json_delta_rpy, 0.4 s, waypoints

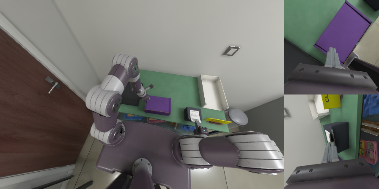R 309 -371 937, 92 4 -40, -40 -2 -92, 0. L 412 56 976, 20 -36 -91, -87 -50 0, 0. Base. Camera 9 13 1709, 51 12 -85, 23 -97 0

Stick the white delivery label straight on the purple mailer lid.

{"right": {"position": {"x": -28.5, "y": 9.0, "z": 60.1}, "rotation": {"roll": -0.2, "pitch": 0.3, "yaw": 3.4}, "grip": 0.01}, "left": {"position": {"x": -1.4, "y": 0.4, "z": 0.7}}}
